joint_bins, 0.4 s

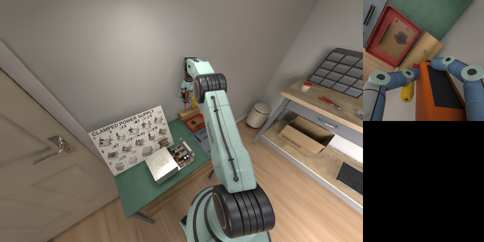R joints 26 55 45 5 75 -33, 620 -287 225, 4 3 -100, 99 11 4, 32, tips 0 -14 143, 29 4 145, -20 23 145. Torso joints 317. Base. Camera 35 164 769, 56 -39 -73, -57 -82 0

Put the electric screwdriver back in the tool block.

129 140 105 128 140 127 31 128 128 128 128 128 128 128 128 128 128 128 128 128
